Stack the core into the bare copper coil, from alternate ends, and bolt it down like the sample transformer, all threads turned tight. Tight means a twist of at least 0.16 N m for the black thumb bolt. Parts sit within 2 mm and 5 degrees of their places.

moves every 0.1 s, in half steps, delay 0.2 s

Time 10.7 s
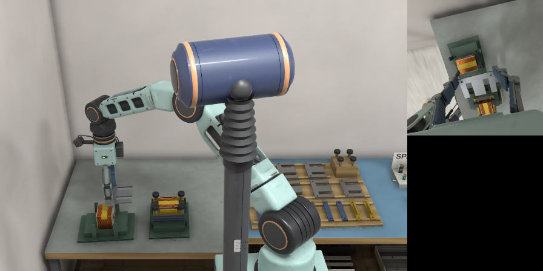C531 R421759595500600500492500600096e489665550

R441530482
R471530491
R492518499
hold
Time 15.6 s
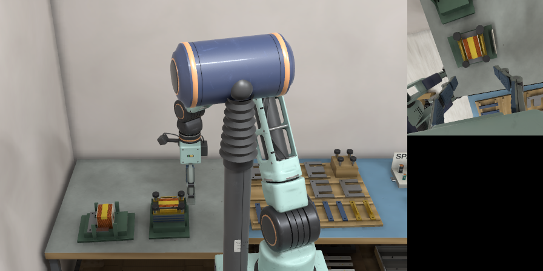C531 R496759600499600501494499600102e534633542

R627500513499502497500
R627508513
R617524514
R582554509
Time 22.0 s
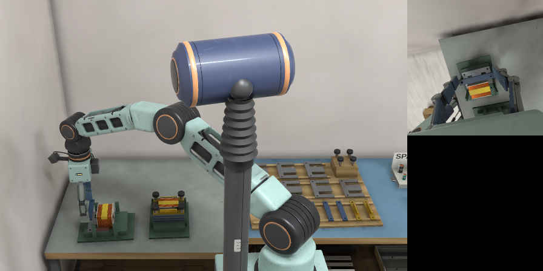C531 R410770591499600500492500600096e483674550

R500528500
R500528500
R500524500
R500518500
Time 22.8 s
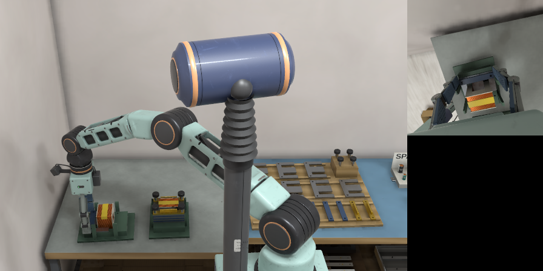C531 R410780591499600500492500600096e481678551

hold
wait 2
R492498499
R484498498
R482500497
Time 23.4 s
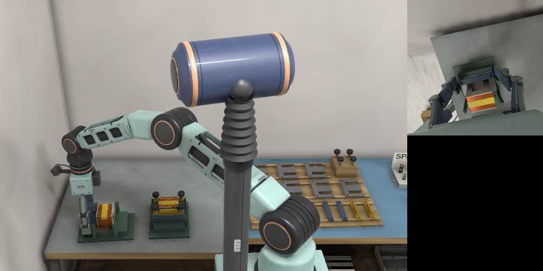C531 R409780591499600500492500600103e481679551

R485500499
R492498499
R496498500
hold
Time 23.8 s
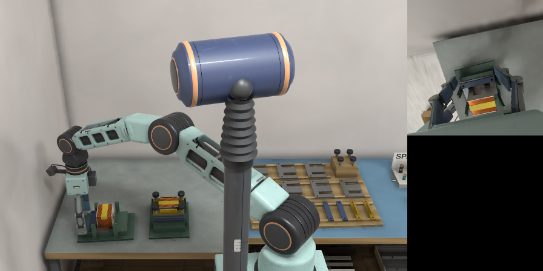C531 R406779590500600500492500600103e479682550

hold
R500500500500500500460
R500500500500500500460
R500500500500500500460
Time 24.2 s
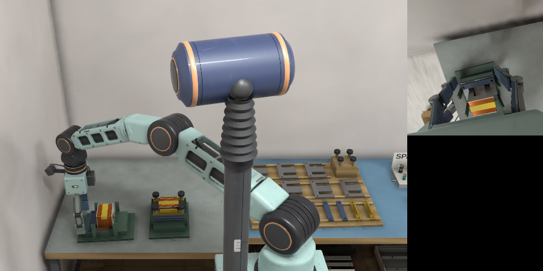C531 R406779590499600500492500600103e479682550

R500502500500500500468
hold
hold
R502500501
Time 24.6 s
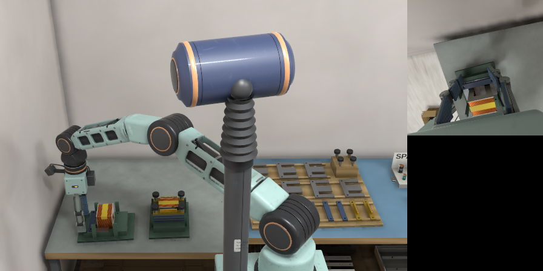C531 R406779590500600500492500600060e479682550

R512500502
R520500503
R521500501
R517500500
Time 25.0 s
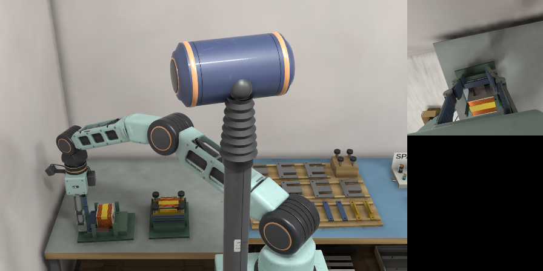C531 R407779591499600500492500600060e480680550

hold
hold
hold
hold
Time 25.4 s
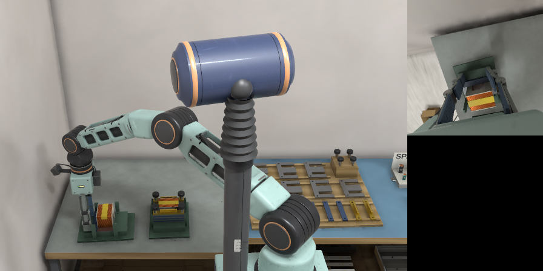C531 R410779591499600500492500600060e481677551

hold
R497482501
R496460500
R500430500500506500500
R515414501500514500504
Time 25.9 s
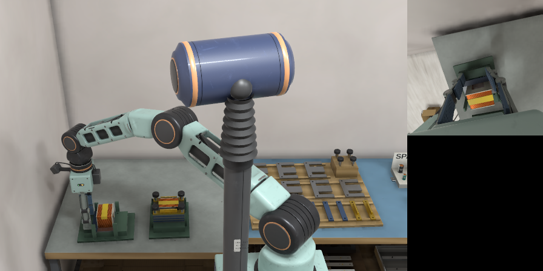C531 R409775591499600500492500600060e482676550

R549424506500534500500
R584450510500554500507
R600476512500564500500
R607492512498566499503
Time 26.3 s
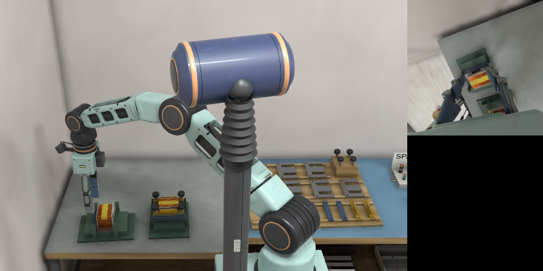C531 R420760592499600501517499599068e490661548

R607498512498566499500e546444479
R607500512499566497503
R607500510499566497500
R608500513499566497504
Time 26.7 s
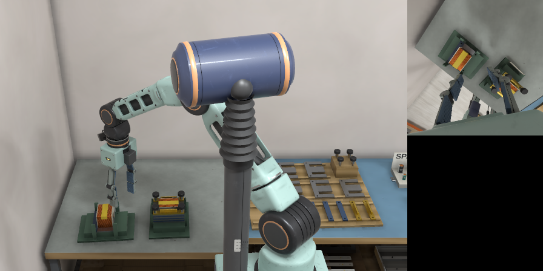C531 R443759594499600501563500578074e502647543

R607498512499564497500
R607498512501566498503
R605500511501564498500
R607500510498564499503
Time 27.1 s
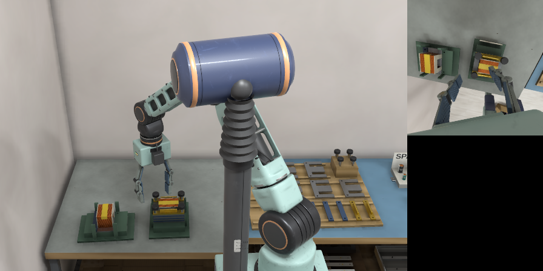C531 R467759597499600501593500537081e511639539

R607500512498566499500
R607500512499566497503
R605500511501564498500
R607500512501566498503
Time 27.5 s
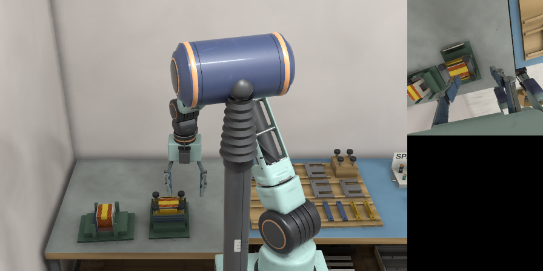C531 R491759599500600500599500488088e519634537

R607498512499566497500
R607500512498564499504
R607500512500564500500
R607500510501564498503
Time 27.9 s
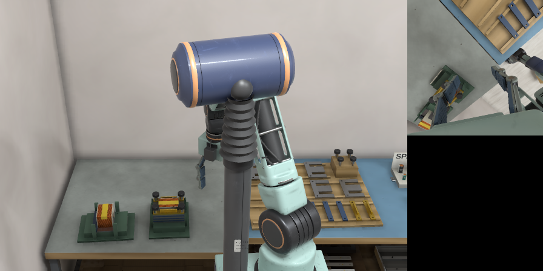C531 R514759601499600500581500441095e526632536

R607500512501566498500
R607502512499564497503
R607514512499564497500
R598530511501562498500
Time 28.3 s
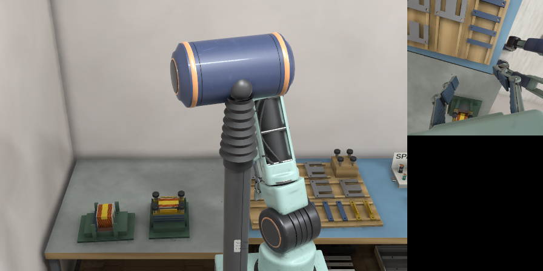C531 R538759604500600500542500409101e531631538

R576556509500546500500
R549572506500528500500
R523566502501514498500
R507544498e490522528
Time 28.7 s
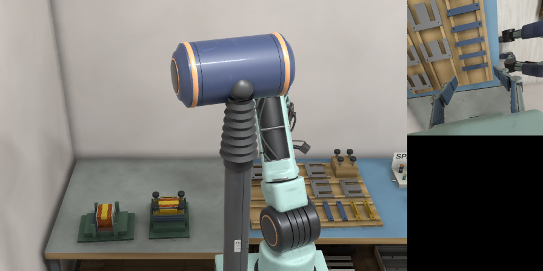C531 R555770605499600499507499400101e533637549

R501522498e491512514
hold
hold
hold
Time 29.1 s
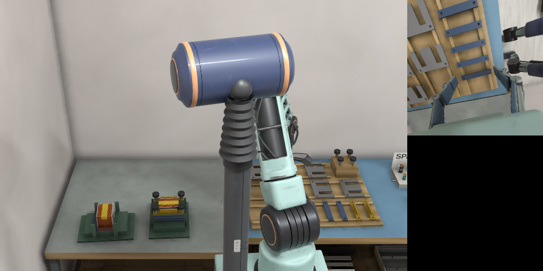C531 R556777605500600500505500400101e532640553

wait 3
R497500501500502500500
hold
R499500502500500500500
hold
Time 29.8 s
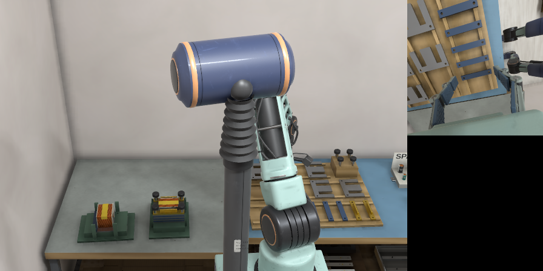C531 R556777605500600500505500400101e532640553

hold
R501508498
R501518498
R500526500
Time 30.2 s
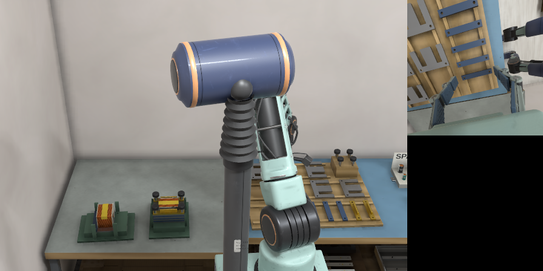C531 R556777605500600500505500400101e532640553

R500528500
R501522498
R501518498
R500510500
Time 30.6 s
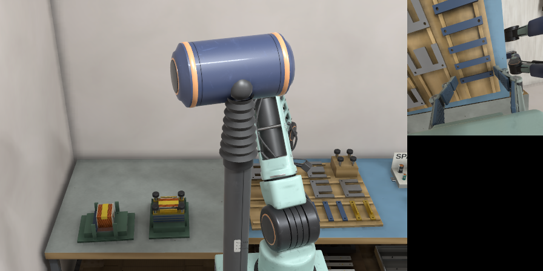C531 R556783605500600500505500400101e532643557

hold
R500500500
R500500500500500500485
hold
hold
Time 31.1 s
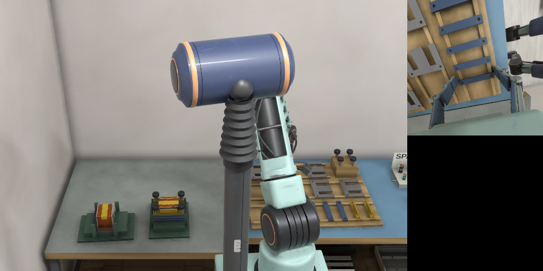C531 R556784605500600500505500400101e532644558

hold
hold
hold
hold
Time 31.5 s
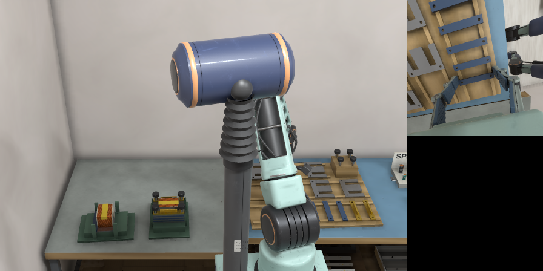C531 R556784605500600500505500400096e532644558

hold
R500482500
R498460499
R492432499
R477414498
R446414495
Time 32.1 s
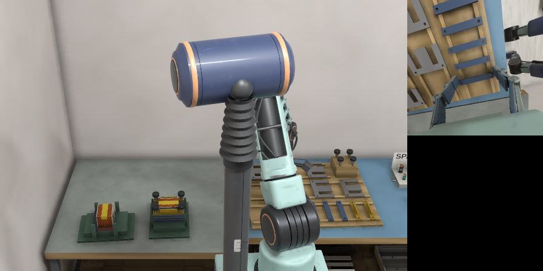C531 R555778605500600500505500400095e532639552

R417424493
R393452490
R379478487500498500500
R373494487
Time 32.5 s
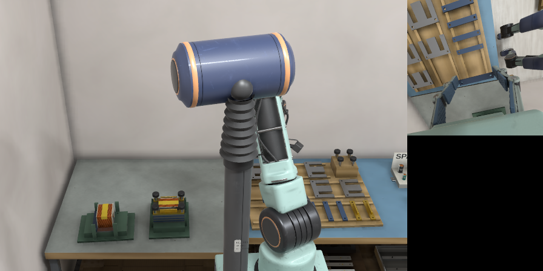C531 R542760604500600501505501400095e527632538

R375500487499498502500
R375502487
R375502485
R375500485
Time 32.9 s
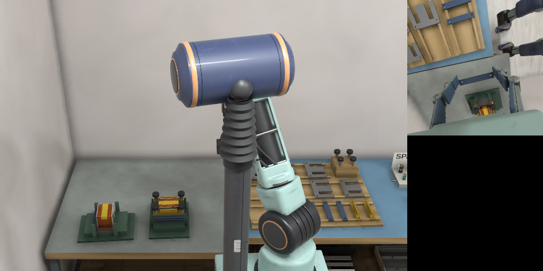C531 R514759601500600500506500400095e518633533

R376500488501498503500
R377500486
R377500486
R375500485
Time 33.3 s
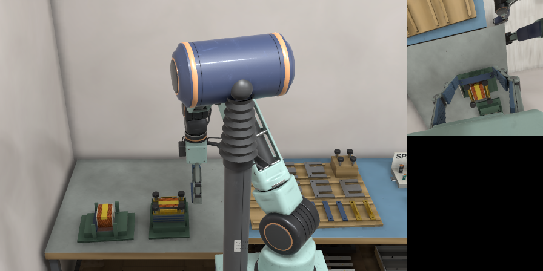C531 R487759598500600500507500400095e507637531

R373502487499498502500
R375502487
R377506486
R393520488
